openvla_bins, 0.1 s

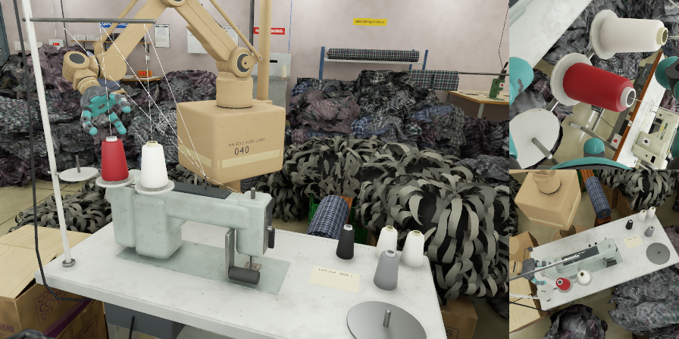R -412 -139 1051, 59 78 -19, -2 -22 -97, 104, tips 0 -62 119, 54 31 120, -54 31 120. Camera 1458, 3 -94 -33

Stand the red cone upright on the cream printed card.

128 135 120 129 125 132 201 128 128 128 128 128 128 128 128 128
